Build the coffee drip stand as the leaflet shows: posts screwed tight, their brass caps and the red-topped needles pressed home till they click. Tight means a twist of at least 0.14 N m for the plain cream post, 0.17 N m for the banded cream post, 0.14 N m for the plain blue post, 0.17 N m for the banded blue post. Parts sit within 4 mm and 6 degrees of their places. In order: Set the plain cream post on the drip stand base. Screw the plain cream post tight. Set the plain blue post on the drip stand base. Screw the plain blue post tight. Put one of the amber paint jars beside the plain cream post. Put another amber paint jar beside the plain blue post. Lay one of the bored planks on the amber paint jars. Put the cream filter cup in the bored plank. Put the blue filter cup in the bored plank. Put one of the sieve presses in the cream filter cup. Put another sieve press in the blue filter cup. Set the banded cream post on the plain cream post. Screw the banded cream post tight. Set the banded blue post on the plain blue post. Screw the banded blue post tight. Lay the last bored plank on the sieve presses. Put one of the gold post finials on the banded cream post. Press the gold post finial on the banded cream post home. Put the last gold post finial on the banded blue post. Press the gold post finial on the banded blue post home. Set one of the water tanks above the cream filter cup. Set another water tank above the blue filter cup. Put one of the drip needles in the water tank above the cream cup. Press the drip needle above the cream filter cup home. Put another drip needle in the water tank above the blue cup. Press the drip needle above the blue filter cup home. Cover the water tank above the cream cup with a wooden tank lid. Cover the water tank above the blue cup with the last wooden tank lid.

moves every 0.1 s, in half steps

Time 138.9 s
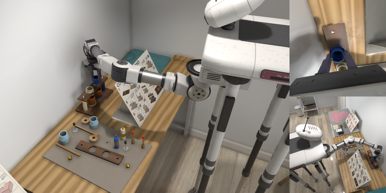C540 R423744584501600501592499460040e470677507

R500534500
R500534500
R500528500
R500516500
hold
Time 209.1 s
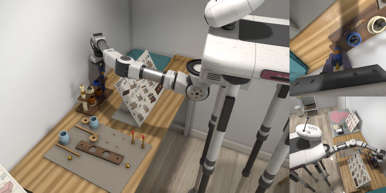C540 R430742600500600500426500433024e473679520

R500500500502516500500
hold
hold
hold
R500500500500496500500
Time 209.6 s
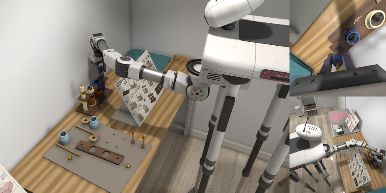C540 R430742600500600501422500438033e473679520

R500500500500478500500
R500500500500452500500
R498498500500420500500e502488501
R500500500500396500500
R500500500500384500500
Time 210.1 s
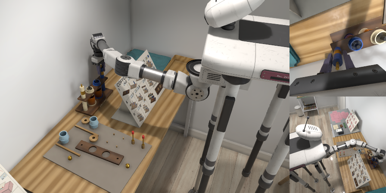C540 R430742600500600501461501408033e473678520

R500500500500382500500
R500500500500382498500
R500500500500382498500
R500500500500382500500
R500500500500382500500
